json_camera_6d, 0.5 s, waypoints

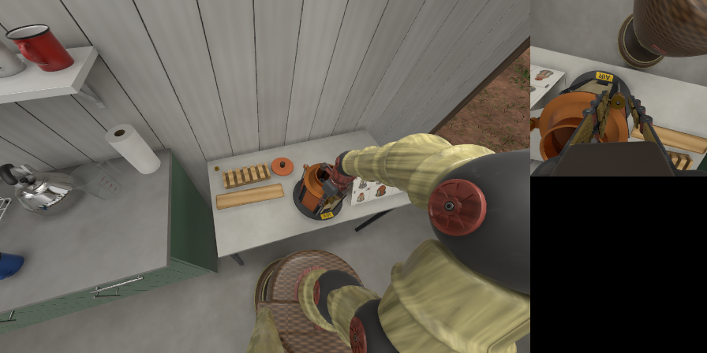R 266 108 779, 2 53 85, -86 43 -26, 38. Base. Camera 924, 0 -54 -84
{"arm": {"position": [0.266, 0.108, 0.779], "rotation": [0.505, 0.726, -0.467, -0.863, 0.434, -0.258], "gripper": 0.038}, "base": [0.000, 0.000, 0.000]}

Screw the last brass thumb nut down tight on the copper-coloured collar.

{"arm": {"position": [0.243, 0.050, 0.710], "rotation": [0.583, 0.683, -0.441, -0.812, 0.501, -0.299], "gripper": 0.044}, "base": [0.000, 0.000, 0.000]}
